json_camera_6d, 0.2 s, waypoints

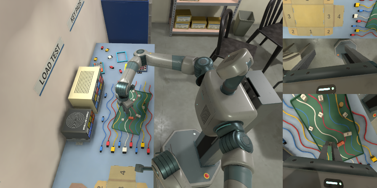R -108 119 1242, 1 58 81, 64 62 -45, 16. L 79 375 772, 1 58 81, -10 -81 58, 128. Base. Camera 1119, -1 -58 -81
{"right": {"position": [-0.108, 0.119, 1.242], "rotation": [0.766, -0.528, 0.367, 0.643, 0.618, -0.452], "gripper": 0.016}, "left": {"position": [0.079, 0.375, 0.772], "rotation": [-0.995, 0.089, -0.046, -0.100, -0.808, 0.581], "gripper": 0.128}, "base": [0.000, 0.000, 0.000]}

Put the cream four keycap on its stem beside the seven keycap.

{"right": {"position": [-0.083, 0.033, 1.281], "rotation": [0.633, -0.635, 0.443, 0.774, 0.506, -0.380], "gripper": 0.013}, "left": {"position": [0.079, 0.374, 0.772], "rotation": [-0.995, 0.089, -0.047, -0.100, -0.807, 0.582], "gripper": 0.128}, "base": [0.001, 0.000, 0.000]}
